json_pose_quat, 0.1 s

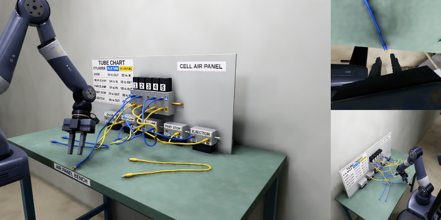R 298 -152 65, -40 -23 -89, 50 -87 0, 28. Base. Camera -160 -943 390, 77 61 -20, 62 -79 -1
{"arm": {"position": [0.298, -0.152, 0.065], "rotation": [0.060, 0.938, 0.250, -0.231], "gripper": 0.028}, "base": [0.000, 0.000, 0.000]}

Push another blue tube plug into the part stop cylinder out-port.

{"arm": {"position": [0.297, -0.151, 0.052], "rotation": [0.060, 0.938, 0.252, -0.230]}}
